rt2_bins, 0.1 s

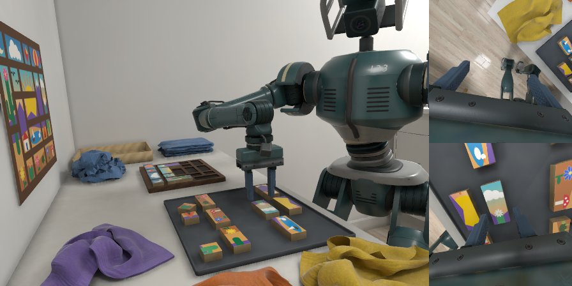R 397 -134 55, 0 0 -100, 85 -53 0, 47. L 394 283 295, 0 0 -100, 0 -100 0, 110. Base. Camera 1042 314 338, -72 -67 -18, -67 74 -6

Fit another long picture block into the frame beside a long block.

0 128 131 126 127 129 131 146 128 128 128 128 128 128 0 128 128 128
